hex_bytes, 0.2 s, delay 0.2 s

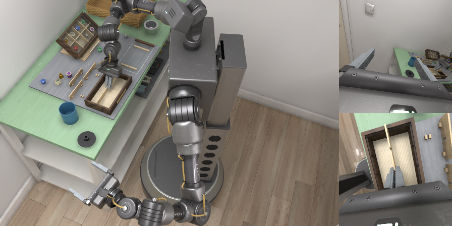R -255 1329 1065, -16 92 -36, -92 0 40, 3. L -258 1116 473, -83 7 55, 54 -7 84, 110. Base. Camera 1401, 4 83 56, 100 -4 0

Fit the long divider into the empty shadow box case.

7E3800849800800800FFF800800800800800800000800800800
